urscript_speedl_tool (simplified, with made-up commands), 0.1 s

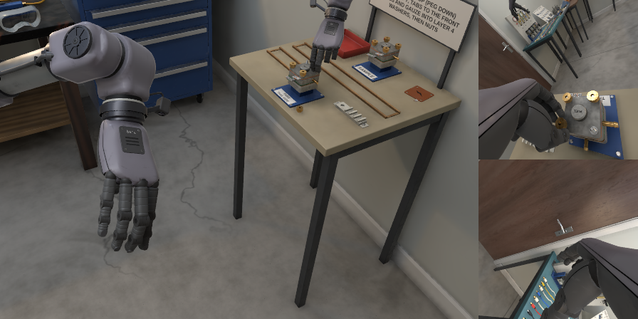R -158 506 438, -36 87 -34, 56 -9 -82, 96, tips 15 -12 123, 26 105 124, 5 106 125, -16 106 122, -40 102 103. L 257 691 1219, -1 100 2, 40 -1 92, 19, tips 16 -30 124, 22 -64 125, 5 -64 125, -12 -42 57, -28 -39 51. Base. Camera 797, 2 66 75, 100 -3 0

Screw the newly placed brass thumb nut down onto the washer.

right: speedl(in_tool([0.000, 0.000, 0.000, 0.00, 0.00, 0.00]), a=5)
right: rq_move(0)
right: set_thumb([0.000, 0.000, 0.000])
right: set_index([0.000, 0.000, 0.000])
right: set_middle([0.000, 0.000, 0.000])
right: set_ring([0.000, 0.000, 0.000])
right: set_little([0.000, 0.000, 0.000])
left: speedl(in_tool([-0.002, -0.004, 0.002, -0.01, 0.02, -2.12]), a=5)
left: rq_move(204)
left: set_thumb([0.000, 0.000, 0.000])
left: set_index([0.000, -0.002, 0.009])
left: set_middle([0.000, 0.000, 0.000])
left: set_ring([0.000, 0.006, 0.017])
left: set_little([0.000, 0.001, 0.016])
set_base([0.000, 0.000, 0.00])
